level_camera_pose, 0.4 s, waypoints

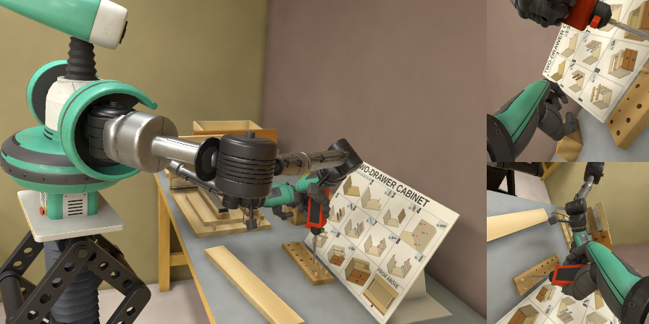R 200 460 1072, 26 92 28, -73 0 68, 35, tips 2 16 123, 21 64 124, 4 68 124, -12 72 121, -29 67 109. L 188 537 1251, 55 67 49, -80 59 8, 10, tips 17 -29 106, 18 -65 108, 7 -44 74, -10 -40 66, -21 -39 60. Base. Camera 646, 2 30 95, 100 -5 0
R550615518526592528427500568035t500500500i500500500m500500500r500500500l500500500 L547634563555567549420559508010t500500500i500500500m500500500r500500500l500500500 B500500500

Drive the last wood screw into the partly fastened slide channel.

R550614518526592528427500568020t504547483i499479492m500488496r500495499l502498500 Lt500501500l500500499
